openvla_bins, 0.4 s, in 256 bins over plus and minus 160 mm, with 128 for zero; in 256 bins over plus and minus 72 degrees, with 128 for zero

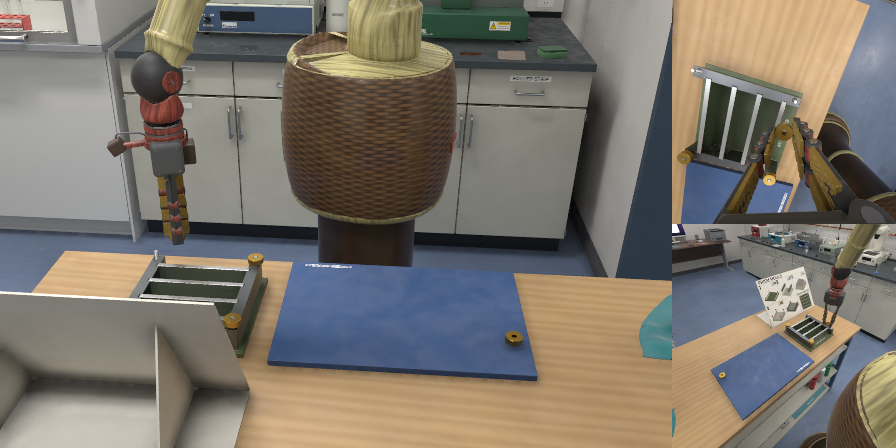R -284 9 1301, 1 88 48, -24 -46 85, 26. Base. Camera 749, 0 -88 -48

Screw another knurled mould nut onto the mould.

96 133 139 128 110 118 0 128 128 128
